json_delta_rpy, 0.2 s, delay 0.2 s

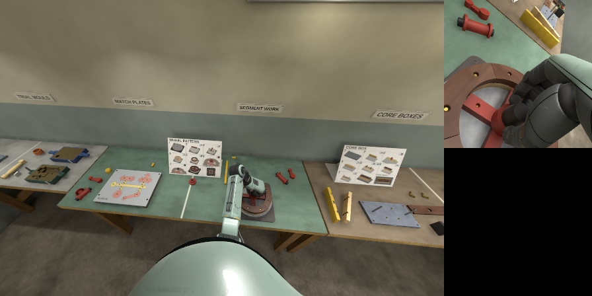R 535 -280 99, -1 0 -100, -23 -97 0, 35, tips 18 28 149, 31 82 150, 8 83 149, -14 52 67. Base. Head -9 45. Camera 111 -12 955, 70 -11 -71, -15 -99 0

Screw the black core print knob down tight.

{"arm": {"position": {"x": -0.7, "y": -0.4, "z": 0.1}, "rotation": {"roll": 0.0, "pitch": -0.1, "yaw": 15.3}, "grip": 0.31, "thumb": {"thumb_x": 0.9, "thumb_y": 1.5, "thumb_z": 0.3}, "middle": {"middle_x": 1.0, "middle_y": 0.4, "middle_z": 0.1}, "ring": {"ring_x": 0.0, "ring_y": -1.5, "ring_z": 4.8}}}
